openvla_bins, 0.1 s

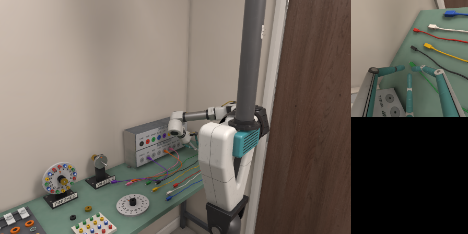R 139 205 1567, 49 49 72, -46 85 -26, 19, tips 0 -22 200, 11 6 199, -11 6 199. Base. Camera 716, 2 -96 -29

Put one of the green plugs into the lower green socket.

129 132 129 128 128 128 29 128 128 128 128 128 128 128 128 128 128 128 128
